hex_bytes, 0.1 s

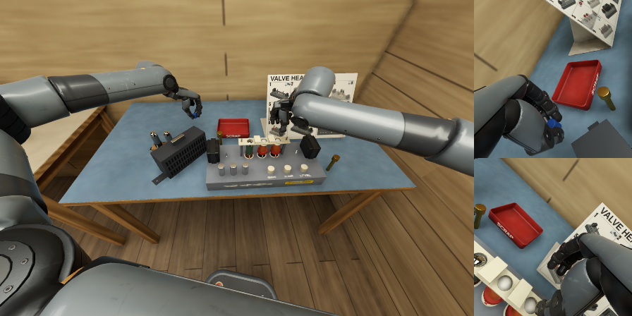R 156 368 482, 1 100 1, -18 -1 98, 50, tips 17 14 124, 27 80 125, 6 80 125, -13 40 66. L -185 392 593, 1 100 1, -65 2 -76, 8, tips 17 -35 123, 25 -59 125, 6 -60 124, -13 -40 62. Camera 1357, 0 75 66, 100 0 0

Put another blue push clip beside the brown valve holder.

9087CD80F7F78008617A280080080080080080080080080080080080071782386E80680B85FFFF80B7BF7E37F98187F58008187EE8028047E8
